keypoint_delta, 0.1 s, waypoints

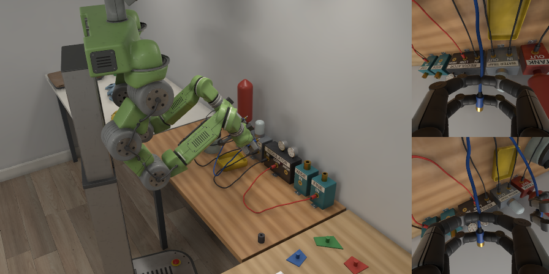R 138 844 1360, 40 77 50, -31 -41 86, 0, tips 19 -7 131, 18 5 129, -18 10 129, -18 -12 129. L 112 844 1518, 64 77 5, -23 13 97, 0, tips 19 7 129, 18 -6 130, -18 -12 129, -18 11 128. Base. Camera 1061, -2 51 86, 100 5 0

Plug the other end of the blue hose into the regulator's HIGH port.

R500500500501501497499498504t500522480i500469472m500469476r500532475 L500501500t500480484i500531472m500531475r500471476 B499500495
